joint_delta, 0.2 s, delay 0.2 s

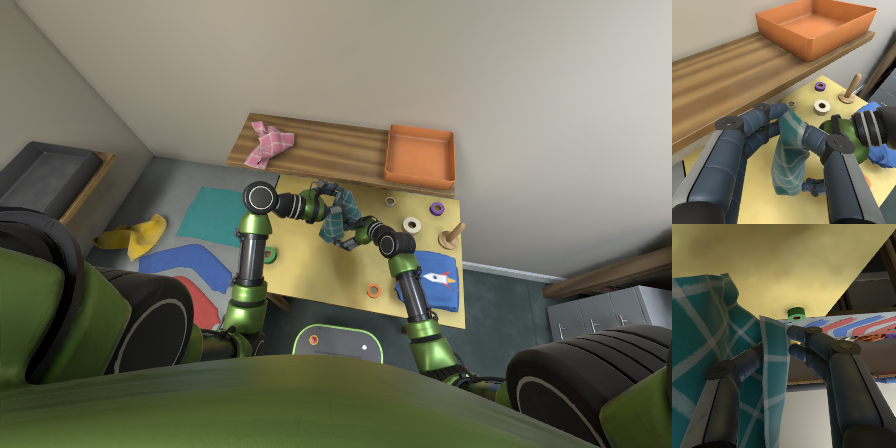R joints -19 -11 104 31 -41 -156, 447 47 173, 0 75 -67, -100 0 0, 8, tips 0 -13 145, 12 12 146, -12 12 146. L joints 0 -8 127 63 -97 42, 497 51 356, 70 -53 -47, -66 -74 -15, 0, tips 0 3 141, 12 -4 144, -12 -5 145. Torso joints 751. Base. Camera 95 8 957, 45 6 -89, 13 -99 0

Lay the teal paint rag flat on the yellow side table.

R504504498503497496492t500522489i500483492m500483492 Lt500487492i500512494m500513494 B500500500
